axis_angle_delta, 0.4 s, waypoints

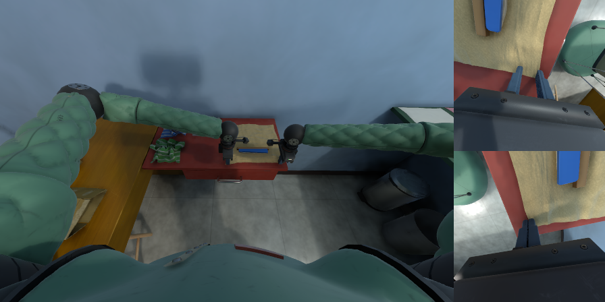R 581 -283 776, 4 0 -100, 100 -1 4, 1. L 592 -8 775, 0 0 -100, -100 2 1, 28. Base. Head 0 52. Camera 139 -3 1433, 61 0 -79, 0 -100 0

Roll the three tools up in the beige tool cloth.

right position: 0.4 0.0 1.4; rotation: 0.98 0.02 -0.17 0.1; gripper: 0.0
left position: -0.5 0.0 0.1; rotation: 0.03 -0.97 0.24 2.3
base: 0.0 0.0 0.0
head: 0.1 -0.1
